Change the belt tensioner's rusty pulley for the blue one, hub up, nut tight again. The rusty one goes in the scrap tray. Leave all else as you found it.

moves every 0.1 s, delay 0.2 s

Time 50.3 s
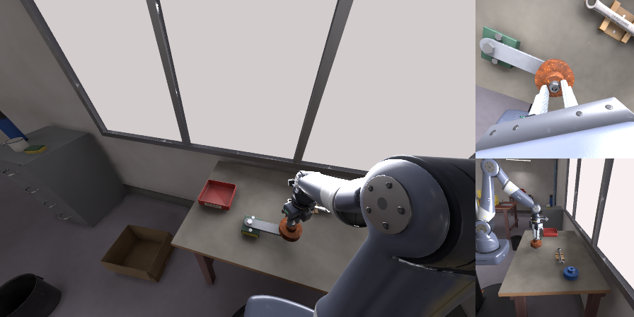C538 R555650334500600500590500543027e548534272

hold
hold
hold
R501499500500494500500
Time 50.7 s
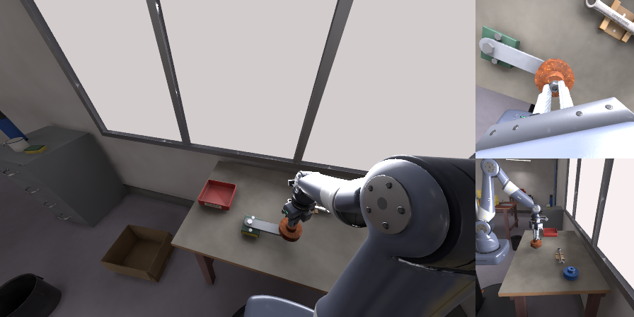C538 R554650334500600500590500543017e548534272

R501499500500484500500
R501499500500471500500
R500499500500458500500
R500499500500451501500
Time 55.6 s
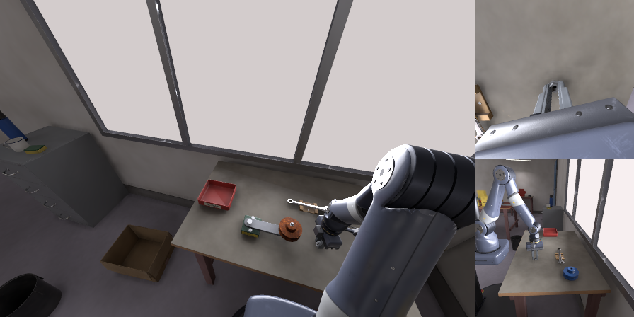C538 R586677326500600500498500400016e567544289

hold
hold
hold
R500489499
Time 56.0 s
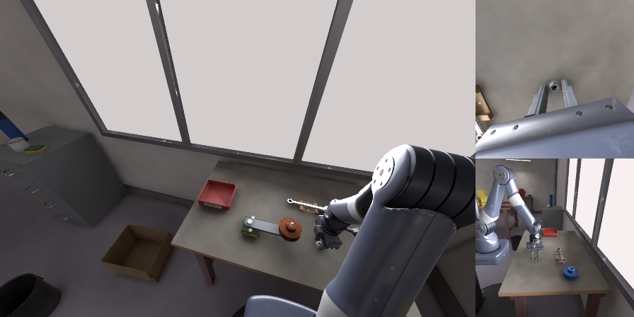C538 R586677326500600500498500400030e567544289

R497478500500500500505
R488468503
R477464506500500500510
R467463508
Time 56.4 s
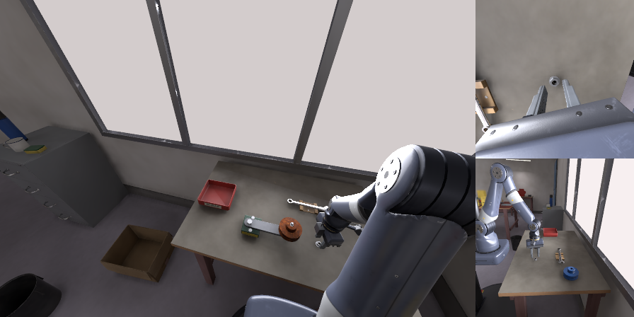C538 R584668326500600500498500400035e563540283

R462465509500500500507
R461468510
R462473510500500501507
R463481510
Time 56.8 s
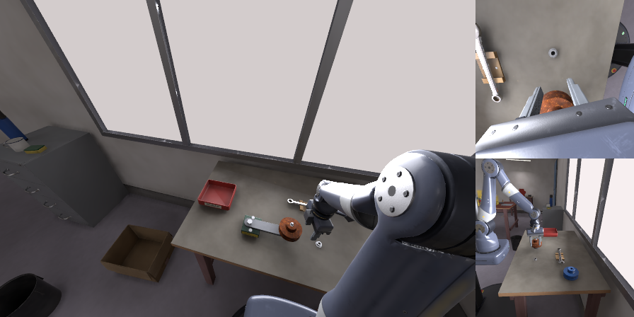C538 R568653330501600500498500400051e552534272

R466493509
R479511506
R493524501
R500523499
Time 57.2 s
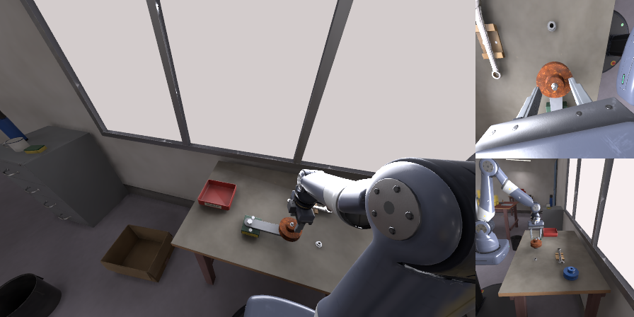C538 R554650334500600500498500400058e548534272

R501514500
hold
R501501499
hold
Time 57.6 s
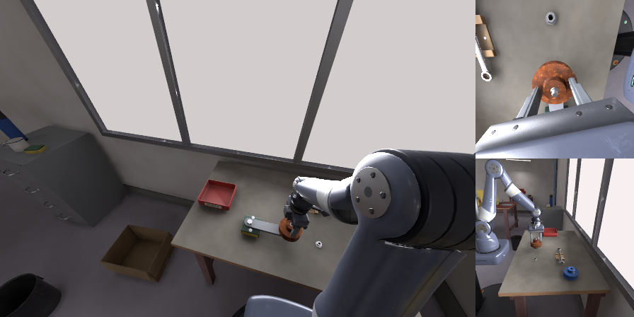C538 R554657334500600500498500400058e549535277

R500500499500500500460
R500500500500500500460
R500500500500500500460
R501499500500500500460
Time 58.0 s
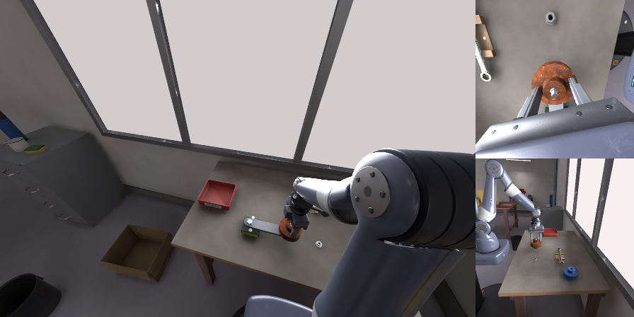C538 R554657334500600500498500400048e549535277

R501499499500500500460
hold
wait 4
R501491499
R501482499
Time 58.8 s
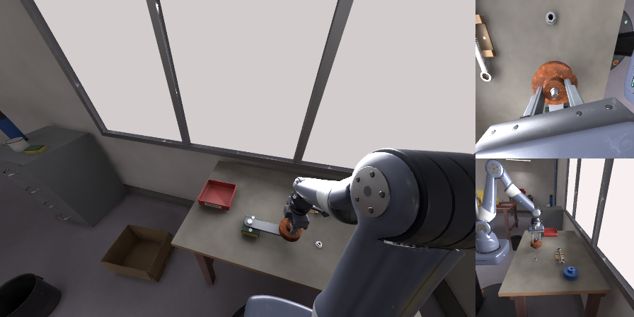C538 R554657334500600500498500400041e549535277

R500472500
R500468499
R500464499
R500465500
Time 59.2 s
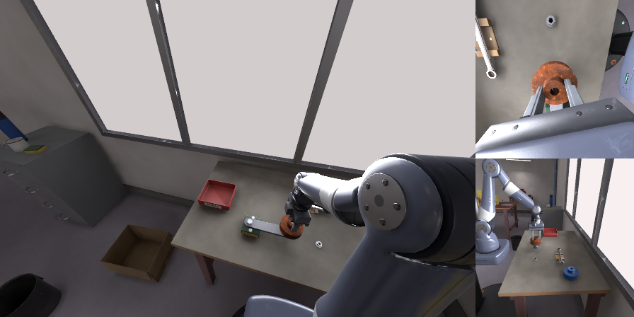C538 R554649334500600500498500400041e548533270

R497467502
R492472506
R480482513
R469492521
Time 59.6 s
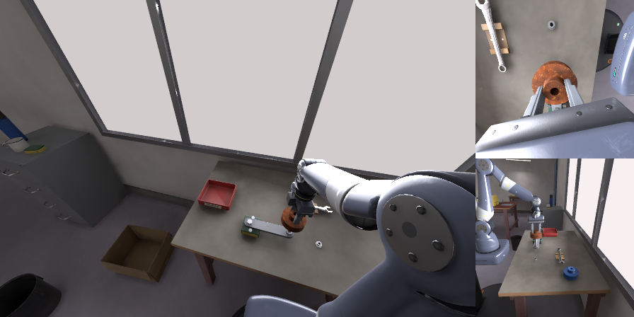C538 R553636335500600500498500400041e547532264

R463502525
R462506526
R461508526
R460508527
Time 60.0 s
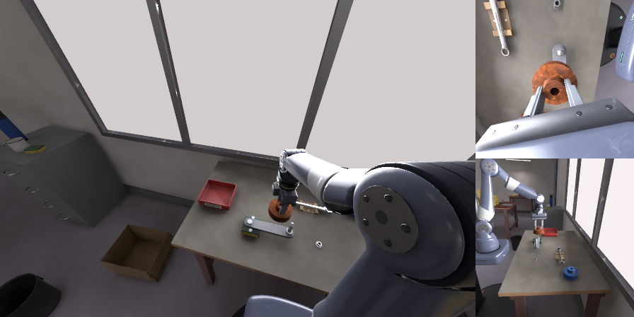C538 R538637345500600500498500400041e543534273

R459508528
R459508527
R460508527
R460508527
